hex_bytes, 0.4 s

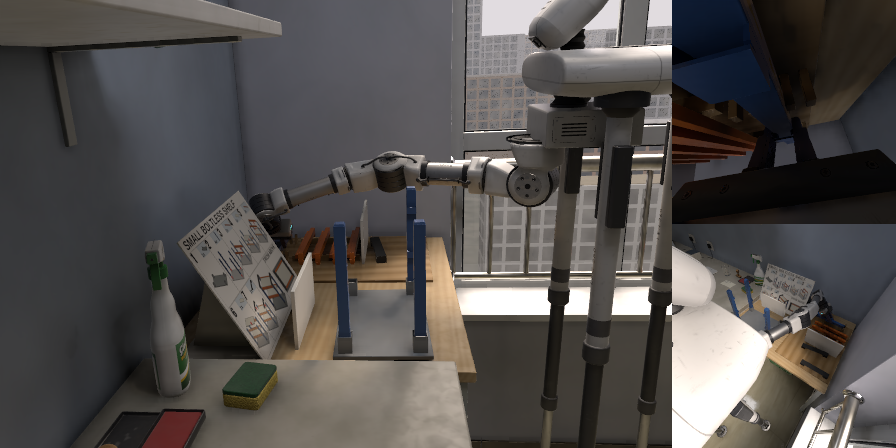R -202 534 1612, 7 70 71, -99 0 11, 22. Base. Camera 579, -1 28 96, 100 5 0

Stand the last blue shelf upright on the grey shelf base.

730804730800800800E6C800800800
